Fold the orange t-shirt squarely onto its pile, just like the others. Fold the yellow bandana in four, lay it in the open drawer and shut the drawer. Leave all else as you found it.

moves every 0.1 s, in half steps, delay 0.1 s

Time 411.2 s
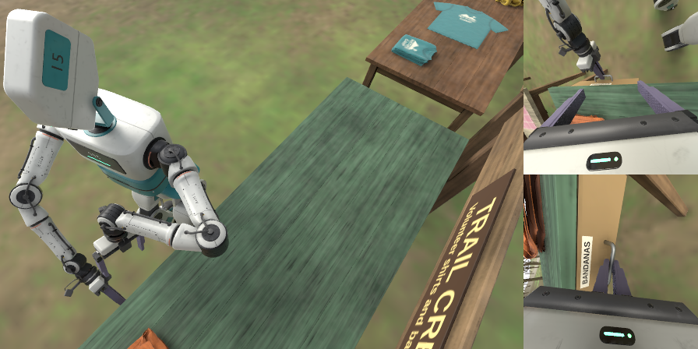C559 R367815281559565452450576541010e300719359 L382752312480595476561531573126e469687311

R515498484
R517498484
R502502499500500500500
R502500499
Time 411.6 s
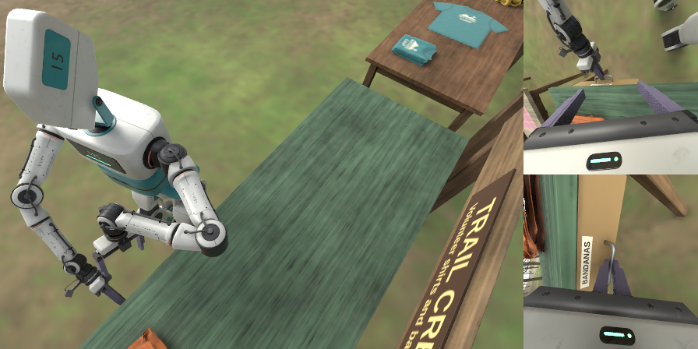C559 R367815281558565452450576541010e300718359 L382752312480595476561531573126e469687312

hold
hold
hold
hold
R500500500
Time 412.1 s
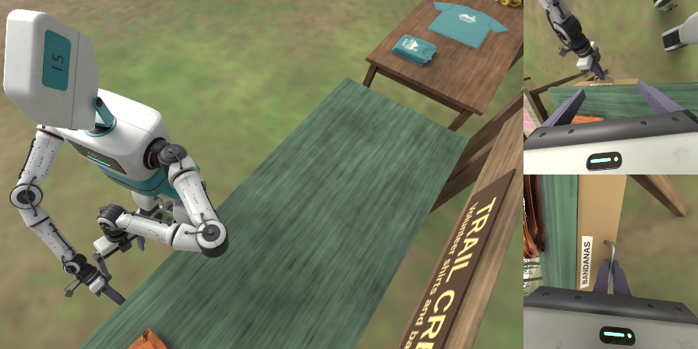C559 R367815281559565452449576541010e300718359 L382752312480595476561531573126e469687311

hold
hold
hold
R500500500500500500525
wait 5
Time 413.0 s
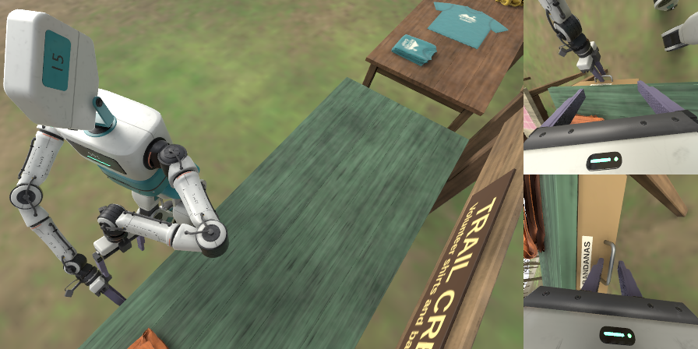C559 R367815281559565452449576541035e300718359 L382752312480595476561531573126e469687311

hold
R496498502
R494492505499502498500
R485484511
R478476519499502498503
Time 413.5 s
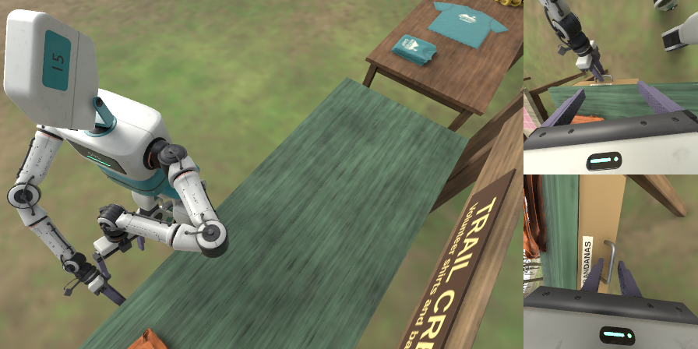C559 R365813282559565451451576541035e296717360 L382752312480595476561531573126e469687311

R470466525499502498500
R467460528499500498514
R465456529500502500500
R468456530503504501512
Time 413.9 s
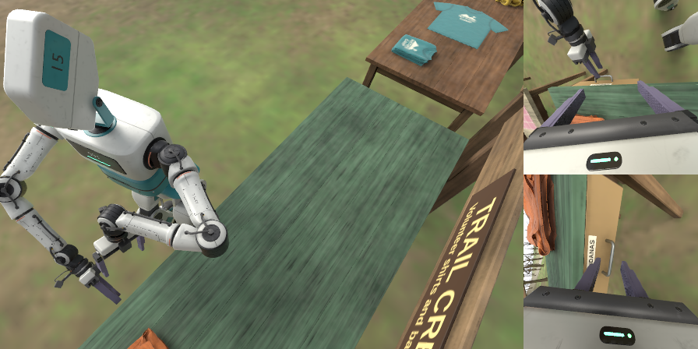C559 R358805288558564449452577542049e282712365 L382752312480595476561531573126e469687312

R468454530505504502500
R468452530505504502512
R469452529504506505500
R471452529505506506513
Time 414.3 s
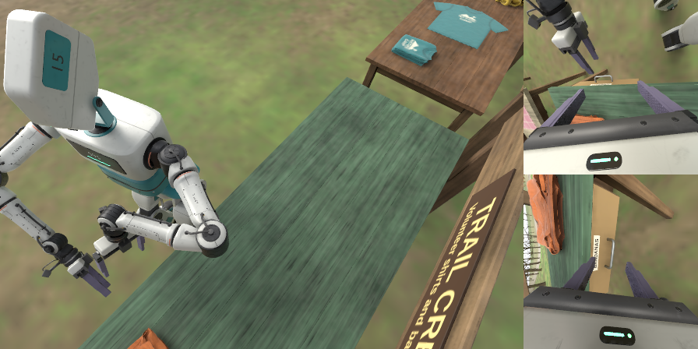C559 R350794295554567449452574546073e273700369 L382752312480595476561531573126e469687312

R475450527507506506500
R477450526506506504514
R477448526504506505500
R479446525503506503514
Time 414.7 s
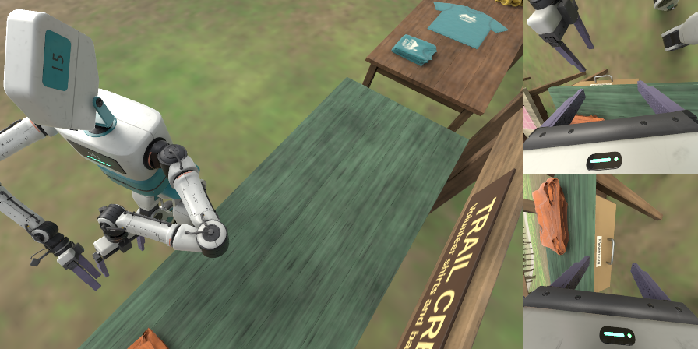C559 R345782301549571449451571551100e268686373 L382752312480595476561531573126e469687311

R482446524503506503500
R484444523503506503511
R485446520503506501500
R489452518503504501503
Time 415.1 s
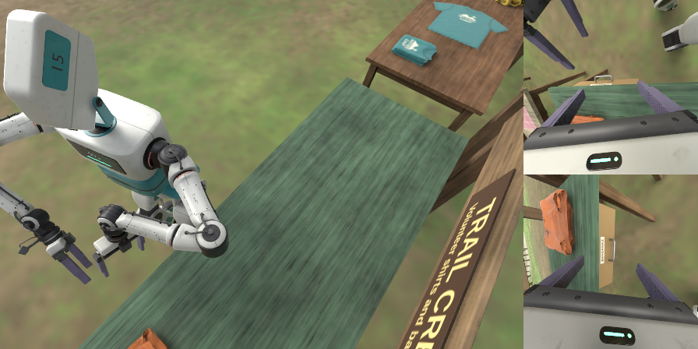C559 R341770306545573448453569555125e266673378 L382752312480595476561531573126e469687311

R491464513501504502500
R495476509501502502500
R497488503
hold
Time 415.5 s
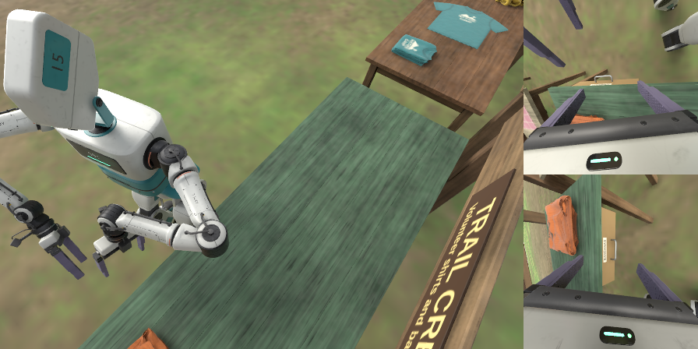C559 R340764308543573448453568557128e267666380 L382752312480595476561531573126e469687311

hold
R500500500
hold
R502500499
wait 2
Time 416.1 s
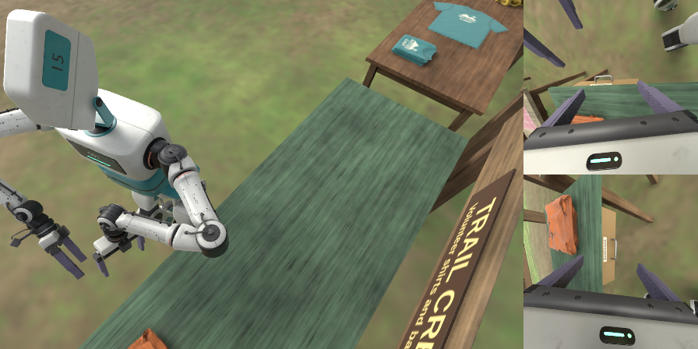C559 R340764308543574448453568557128e267666380 L382752312480595476561531573126e469687311

hold
hold
hold
hold
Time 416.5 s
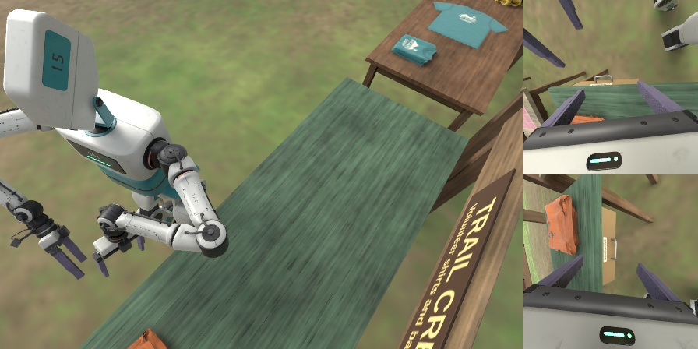C559 R340764308543574448453568557128e267666380 L382752312480595476561531573126e469687311

hold
hold
hold
hold
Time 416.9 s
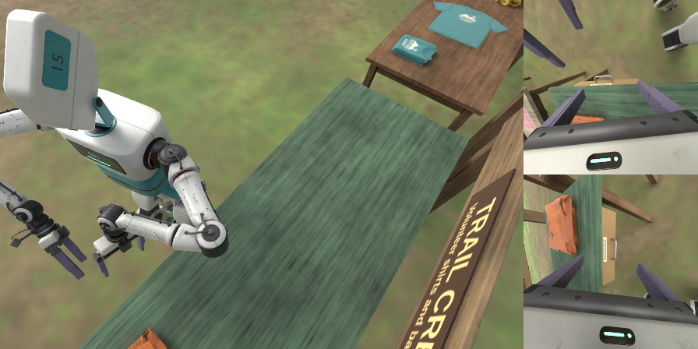C559 R340764308543574448453568557128e267666380 L382752312480595476561531573126e469687311

done
